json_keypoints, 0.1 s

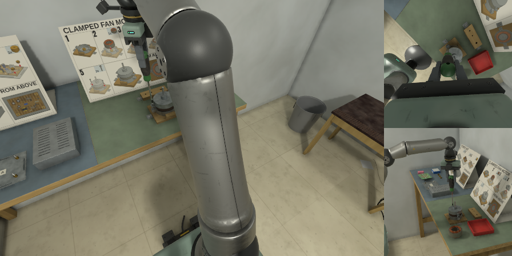R 572 -28 240, 1 0 -100, 84 -54 0, 32. Base. Camera 2 112 540, 59 -33 -74, -48 -88 0
{"arm": {"points": [571.0, -28.7, 360.0, 550.1, -14.4, 239.9, 593.5, -42.6, 240.2]}, "base": [0.0, 0.0, 0.000]}

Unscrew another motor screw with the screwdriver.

{"arm": {"points": [571.0, -28.7, 353.2, 552.6, -17.5, 233.1, 591.0, -39.4, 233.3]}, "base": [0.2, 0.0, 0.000]}
